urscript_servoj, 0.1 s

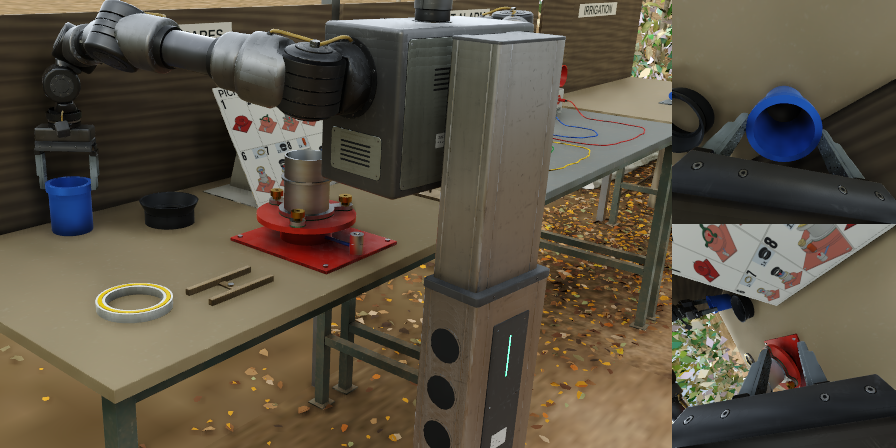R joints 99 61 -100 120 -43 18 -15, 479 -207 189, 10 70 -71, -10 -70 -71, 38. L joints 100 23 -126 44 -72 29 73, 669 396 103, 0 0 -100, 64 77 0, 93. Torso joints 747. Base. Camera -836 1057 565, 68 -65 -33, -68 -73 3
servoj([1.7289, 1.0622, -1.7532, 2.0863, -0.7447, 0.3151, -0.2693]) # right
rq_move(168) # right
servoj([1.7395, 0.4097, -2.2078, 0.7677, -1.2653, 0.5088, 1.2675]) # left
rq_move(39) # left
set_torso([0.747])
set_base([0.000, 0.000, 0.0000])

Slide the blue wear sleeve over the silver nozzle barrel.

servoj([1.7478, 0.4115, -2.2048, 0.7755, -1.2726, 0.5073, 1.2691]) # left
rq_move(53) # left
set_base([0.000, 0.000, 0.0003])
